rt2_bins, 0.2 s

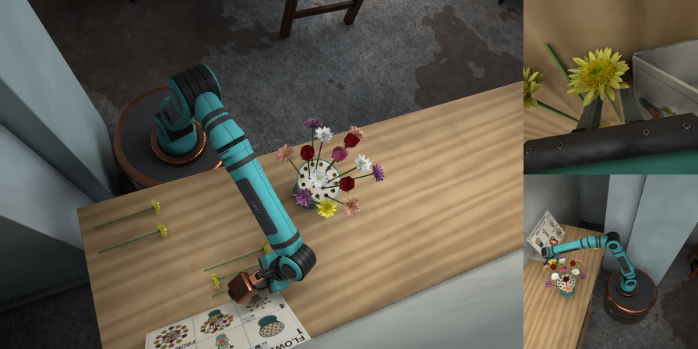R 817 -40 820, -8 -42 -90, 98 -19 0, 28. Base. Camera 832 -184 1968, -26 28 -92, 51 85 11

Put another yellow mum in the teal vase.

0 128 128 128 128 128 128 241 128 128 128
